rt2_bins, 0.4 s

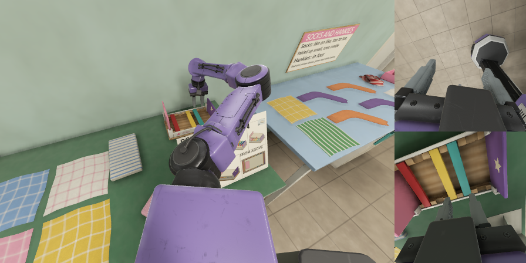R 98 -755 172, 0 0 -100, -96 -28 0, 35. L 271 471 351, 0 0 -100, 0 -100 0, 94. Base. Head -86 48. Camera 55 -79 687, 5 -67 -74, -100 -7 0

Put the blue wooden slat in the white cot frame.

0 136 145 157 129 128 86 160 128 128 128 128 128 128 0 128 128 128 128 128
